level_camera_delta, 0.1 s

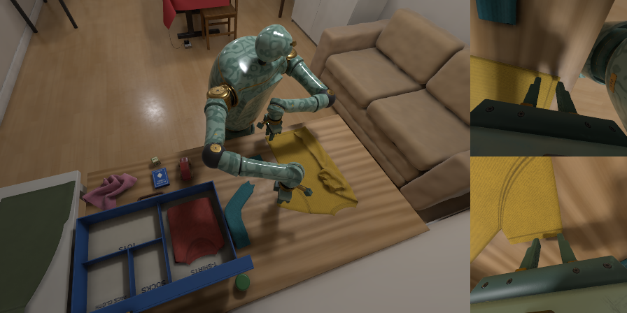R 232 879 361, 0 100 -1, -21 -1 -98, 34. L 213 879 704, 0 100 0, -34 0 94, 31. Base. Camera 1677, 3 84 54, 100 -4 0

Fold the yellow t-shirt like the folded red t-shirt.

R501511497500502499500 L495511501499503500500 B500500500
